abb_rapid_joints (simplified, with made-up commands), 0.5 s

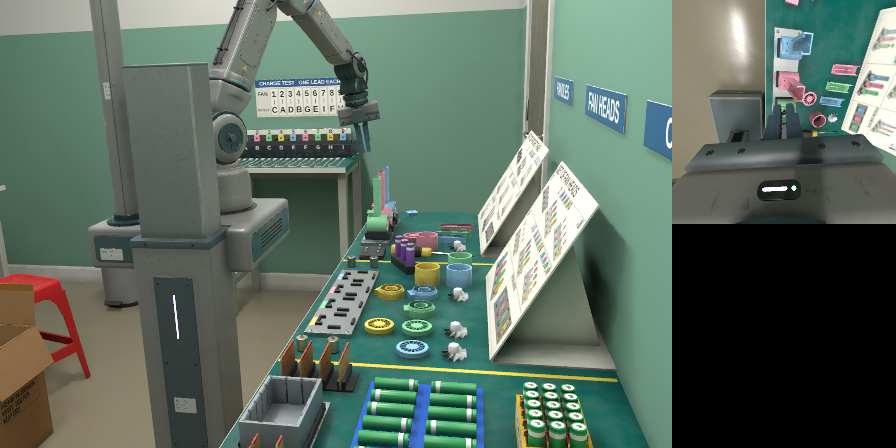R joints 32 24 3 107 -11 43 -30, 491 -267 1048, 6 -15 -99, 15 -98 16, 6. Torso joints 583. Base. Camera -1285 -548 1285, 95 20 -24, 20 -98 -4
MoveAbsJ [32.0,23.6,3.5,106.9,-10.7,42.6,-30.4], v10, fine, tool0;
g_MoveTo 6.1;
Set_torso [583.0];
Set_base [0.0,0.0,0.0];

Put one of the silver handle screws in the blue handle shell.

MoveAbsJ [32.6,32.0,11.8,95.3,-20.2,48.9,-54.7], v150, fine, tool0;
g_MoveTo 0.0;
Set_torso [583.8];
Set_base [0.1,0.0,0.0];
